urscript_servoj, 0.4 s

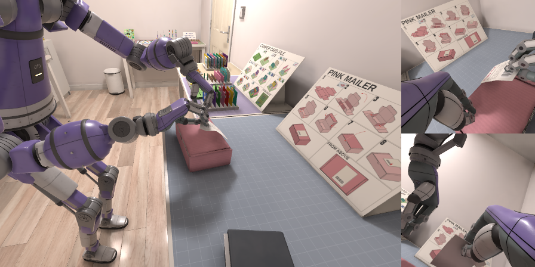R joints 23 15 -17 105 -26 -4 40, 561 -92 933, 83 26 -50, 47 15 87, 0, tips 15 42 124, 21 52 126, 4 54 124, -12 48 121. L joints 67 23 -47 96 38 -77 46, 549 26 902, -15 -24 -96, -98 14 12, 0, tips 15 -42 123, 21 -51 125, 4 -49 125, -13 -51 122. Torso joints 456. Base. Camera 551 -580 1214, 1 83 -56, 100 1 3
servoj([0.3928, 0.2672, -0.2960, 1.8406, -0.4516, -0.0665, 0.6984]) # right
rq_move(255) # right
set_thumb([0.015, 0.042, 0.124]) # right
set_index([0.021, 0.052, 0.126]) # right
set_middle([0.004, 0.054, 0.124]) # right
set_ring([-0.012, 0.048, 0.121]) # right
servoj([1.1670, 0.4058, -0.8209, 1.6687, 0.6549, -1.3492, 0.7993]) # left
rq_move(255) # left
set_thumb([0.015, -0.042, 0.123]) # left
set_index([0.021, -0.051, 0.125]) # left
set_middle([0.004, -0.049, 0.125]) # left
set_ring([-0.013, -0.051, 0.122]) # left
set_torso([0.456])
set_base([0.000, 0.000, 0.0000])

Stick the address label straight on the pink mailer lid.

servoj([0.3229, 0.1553, -0.2758, 1.7856, -0.5081, 0.0370, 0.6365]) # right
set_thumb([0.017, 0.053, 0.120]) # right
set_index([0.021, 0.045, 0.123]) # right
set_middle([0.005, 0.050, 0.123]) # right
set_thumb([0.015, -0.045, 0.122]) # left
set_index([0.021, -0.048, 0.124]) # left
set_base([0.000, 0.000, -0.0001])
